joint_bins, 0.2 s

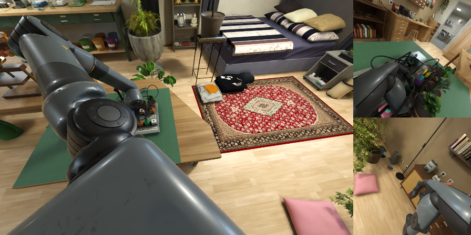R joints 135 94 -131 121 -90 106 -40, 391 -339 297, -1 0 -100, -20 -98 0, 28, tips 17 16 108, 27 77 109, 6 44 75, -13 40 67. L joints 60 106 -117 100 -109 80 60, 146 639 70, -13 84 -53, 92 30 25, 0, tips 10 -37 105, 24 -52 108, 6 -45 64, -14 -43 57. Torso joints 618. Base. Head 43 54. Camera 103 49 622, 42 40 -81, 68 -73 0

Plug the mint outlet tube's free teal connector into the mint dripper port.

128 128 128 128 128 128 128 74 128 128 128 128 128 128 128 128 128 128 128 128 129 129 129 129 128 129 128 0 128 128 128 128 128 128 128 128 128 128 128 128 128 128 128 128 128 128
